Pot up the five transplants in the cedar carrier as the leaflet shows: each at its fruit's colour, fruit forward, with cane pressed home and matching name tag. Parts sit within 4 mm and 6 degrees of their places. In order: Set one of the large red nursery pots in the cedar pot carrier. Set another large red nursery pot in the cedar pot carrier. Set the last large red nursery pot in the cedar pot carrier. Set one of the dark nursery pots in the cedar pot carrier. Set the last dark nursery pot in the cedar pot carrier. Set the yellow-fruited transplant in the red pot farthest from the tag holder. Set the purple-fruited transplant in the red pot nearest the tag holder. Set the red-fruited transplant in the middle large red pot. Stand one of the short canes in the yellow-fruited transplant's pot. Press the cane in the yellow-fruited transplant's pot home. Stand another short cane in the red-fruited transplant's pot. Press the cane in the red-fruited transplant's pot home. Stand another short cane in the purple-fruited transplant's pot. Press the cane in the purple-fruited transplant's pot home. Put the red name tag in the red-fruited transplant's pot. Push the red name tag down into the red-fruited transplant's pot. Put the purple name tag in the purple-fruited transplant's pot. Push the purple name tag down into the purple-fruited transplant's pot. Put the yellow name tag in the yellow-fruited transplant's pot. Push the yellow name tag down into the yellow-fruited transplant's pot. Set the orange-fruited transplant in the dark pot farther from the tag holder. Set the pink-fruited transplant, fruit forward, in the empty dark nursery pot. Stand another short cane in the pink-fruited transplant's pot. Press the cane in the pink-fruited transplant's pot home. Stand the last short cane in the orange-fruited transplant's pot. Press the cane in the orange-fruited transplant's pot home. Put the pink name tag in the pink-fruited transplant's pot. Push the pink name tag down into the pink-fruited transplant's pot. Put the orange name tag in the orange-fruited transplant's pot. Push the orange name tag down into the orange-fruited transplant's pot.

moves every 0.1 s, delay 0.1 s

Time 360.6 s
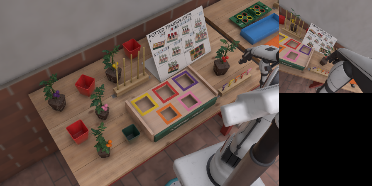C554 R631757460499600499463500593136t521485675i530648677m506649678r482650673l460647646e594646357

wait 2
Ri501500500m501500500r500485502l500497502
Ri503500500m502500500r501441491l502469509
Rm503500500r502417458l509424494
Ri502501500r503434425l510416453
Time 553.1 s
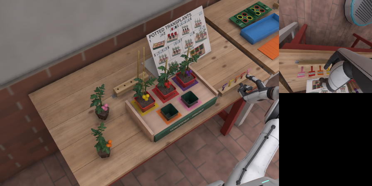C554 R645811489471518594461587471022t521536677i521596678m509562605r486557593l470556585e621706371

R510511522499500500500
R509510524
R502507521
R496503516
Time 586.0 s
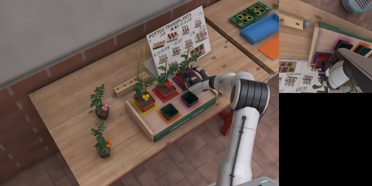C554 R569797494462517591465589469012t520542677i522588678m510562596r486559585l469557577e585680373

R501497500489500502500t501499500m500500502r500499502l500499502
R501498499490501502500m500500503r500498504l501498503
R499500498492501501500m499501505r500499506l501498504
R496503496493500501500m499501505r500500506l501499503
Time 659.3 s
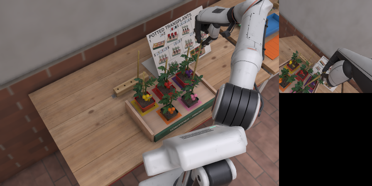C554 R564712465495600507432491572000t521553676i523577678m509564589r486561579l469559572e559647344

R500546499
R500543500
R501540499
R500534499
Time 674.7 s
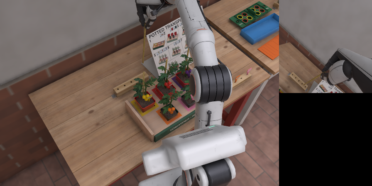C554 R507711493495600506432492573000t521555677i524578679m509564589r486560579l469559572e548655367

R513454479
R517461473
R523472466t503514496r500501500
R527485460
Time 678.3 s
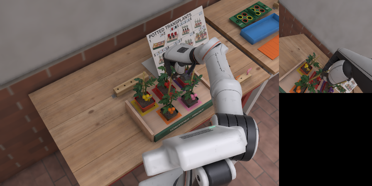C554 R535743445499600508431493572000t523554677i524578679m509564589r486561580l469559572e552646323

hold
hold
hold
R500499500
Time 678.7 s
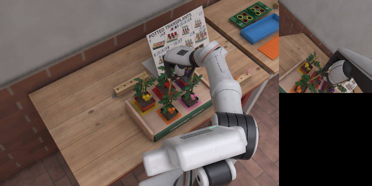C554 R536745445499600509431493572000t523554677i524578679m509564589r486561580l469559572e552646323

hold
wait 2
R503502500t501514496
R506504501
R505503501
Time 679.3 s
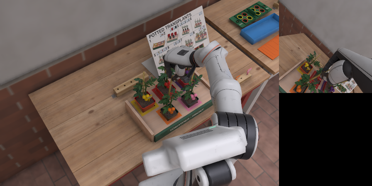C554 R536746445499600509431493572000t523554678i524578679m509564589r486561580l469559572e552646324

hold
hold
hold
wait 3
R501508499
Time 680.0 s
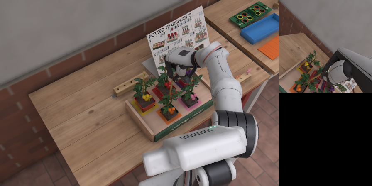C554 R537746445499600509431493572000t523555678i524578679m509564589r486561580l469559572e552646325

R502516499
R501516499
R501511500
R500505500
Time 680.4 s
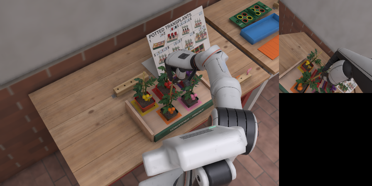C554 R537751445499600508431493572000t523555678i524578679m509564589r486561580l469559572e553646327

hold
hold
hold
R500511499
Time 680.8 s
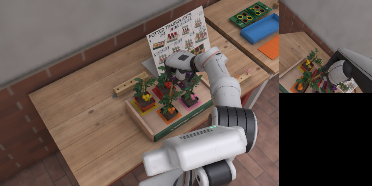C554 R537753445499600509431493572000t523555678i524578679m509564589r486561580l469559572e553646327

R500522499
R500523500
R500516500t502510497i501488496
R500508499t500504499i500496499
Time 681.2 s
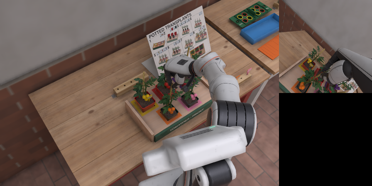C554 R537760445499600508431493572000t523555678i524578679m509564589r486561580l469559572e553646331

Rt500499500i500501500
Rt500499500
Rt500498500i500501500
Rt500498500i500502500
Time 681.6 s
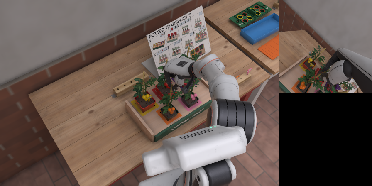C554 R537762445499600509431493572000t522553678i523580680m509564589r486561580l469559572e553646332

Rt500495499i499506499m500499502r500499502l500499502
Rt499491499i498512500m500500503r500496505
Rt499488499i498514499m500499510r500498508l501497507
Rt500488500i499512499m500499506r500499506l501499504
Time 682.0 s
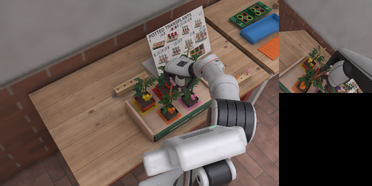C554 R537762445499600509431493572006t522547677i523586679m509563591r486559582l468559574e553646332

Rt500492500m500497507r500500503l501498507
Ri500503500m500498506r500500503l501499506
Rt500499500r500500503l501499505
Rr500500503
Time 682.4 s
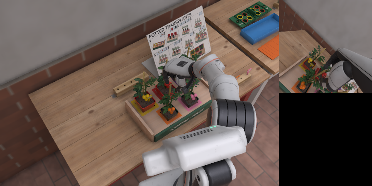C554 R537762445499600509431493572022t521536677i522598678m509560602r486558590l470556583e553646332

R500498499m499501502r500500503
R500492499l500500501
R500485499m500502502r500500502
R503484496m500501501
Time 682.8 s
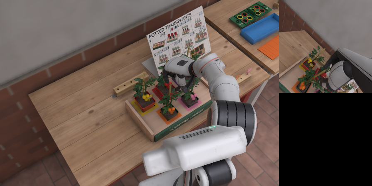C554 R537760445499600509431493572023t521535677i522598678m509561604r486558593l470555585e553646331

R506488492
R508494489
R509499488
R507504491
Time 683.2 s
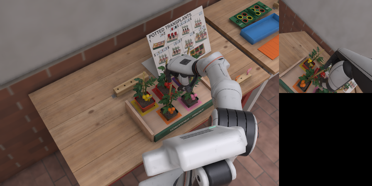C554 R540756442499600509431493572023t521535677i522598678m509561605r486557594l469555585e553646326

R504508494
R502512497
R501512499
R501512499i499499500
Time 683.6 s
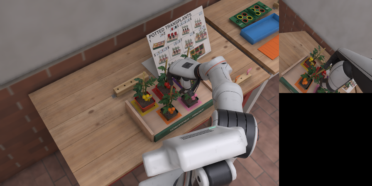C554 R541758440498600509431492572023t521536677i522598678m509561605r486557594l469555585e552646325

hold
Ri500499500
hold
hold
